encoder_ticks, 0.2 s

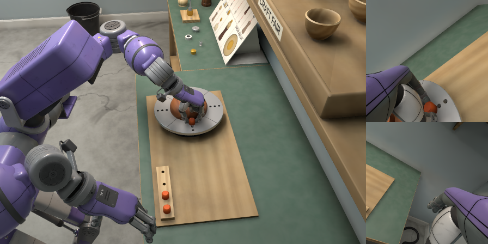R joints 44 119 23 127 108 -70 47, 406 -265 262, 0 0 -100, 100 0 0, 96, tips 15 -12 123, 21 106 124, 4 106 125, -13 107 122. L joints 129 69 -90 124 61 -77 67, 517 256 80, 0 0 -100, -99 -16 0, 11, tips 16 -28 124, 15 -62 125, 6 -45 63, -10 -43 56. Torso joints 326. Base. Camera 564 -655 949, -6 72 -70, 100 9 0
2543,3402,2314,3497,3272,1253,2578,96,15,-12,123,21,106,124,4,106,125,-13,107,122,3514,2832,1026,3455,2742,1167,2810,11,16,-28,124,15,-62,125,6,-45,63,-10,-43,56,326,0,0,2048

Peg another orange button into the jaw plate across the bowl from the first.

2544,3401,2314,3497,3272,1252,2578,96,15,-12,123,21,106,124,4,106,125,-13,107,122,3520,2831,1031,3453,2751,1160,2806,12,16,-26,124,15,-64,125,6,-45,63,-10,-43,56,326,0,0,2048
